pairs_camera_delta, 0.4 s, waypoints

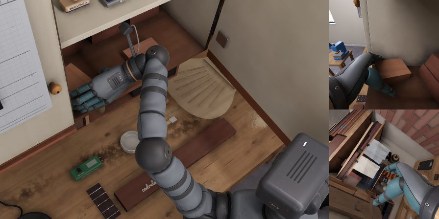R 547 -93 960, -87 -49 1, 42 -74 53, 96, tips 15 -12 123, 21 106 124, 4 106 125, -13 107 122, -28 104 102. L -217 -63 961, -69 10 72, 54 -58 60, 96, tips 15 12 123, 21 -107 124, 4 -106 125, -13 -107 122, -28 -104 102. Camera 1317, 12 -54 -84

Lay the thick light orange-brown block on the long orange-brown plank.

R: position x=+0 y=+0 z=-1 rotation rx=+0.1 ry=+0.0 rz=+0.0 | L: position x=-7 y=-8 z=+4 rotation rx=+0.1 ry=+0.0 rz=+0.2 index index_x=+0 index_y=+1 index_z=+0
